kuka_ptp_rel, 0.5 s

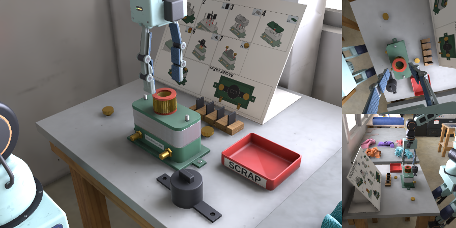R joints -12 3 -12 115 0 63 -90, 407 -1 178, -1 -1 -100, 100 0 -1, 66. Torso joints 279. Camera -55 -538 513, 57 64 -51, 73 -68 -5

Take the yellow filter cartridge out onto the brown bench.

PTP_REL {A1 -0.09, A2 0.88, A3 0.20, A4 0.36, A5 0.20, A6 -1.20, A7 0.19}
